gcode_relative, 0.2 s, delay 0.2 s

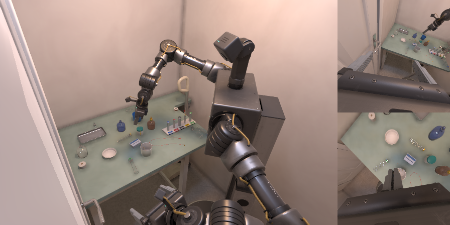R 568 -74 275, 31 10 -95, 33 -94 1, 3. L 280 492 437, 73 -48 -48, -53 -85 3, 110. Base. Camera 139 854 1037, 19 -80 -56, -97 -25 3

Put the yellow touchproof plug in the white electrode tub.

T1 G91 G1 X-25.6 Y-17.3 Z-19.3 A0.0 B0.0 C0.0 S0.0
